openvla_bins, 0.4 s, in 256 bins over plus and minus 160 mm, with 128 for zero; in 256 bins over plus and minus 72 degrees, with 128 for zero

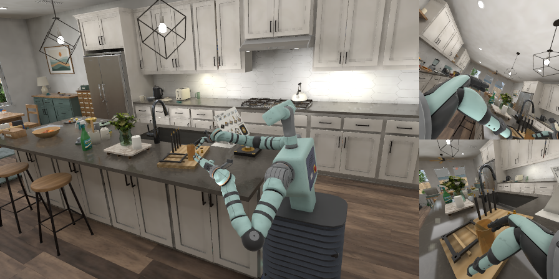R -95 47 1925, -75 65 8, -15 -30 94, 80, tips 13 -7 104, 20 85 106, 6 85 105. L -25 96 1398, -7 -25 97, 93 33 15, 81, tips 13 10 103, 18 -89 104, 3 -89 105. Base. Camera 786, -6 -95 -31

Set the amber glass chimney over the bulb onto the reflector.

128 105 134 128 135 130 252 128 128 128 128 128 128 128 128 128 128 128 128 128 128 128 255 128 128 128 128 128 128 128 128 128 128 128 128
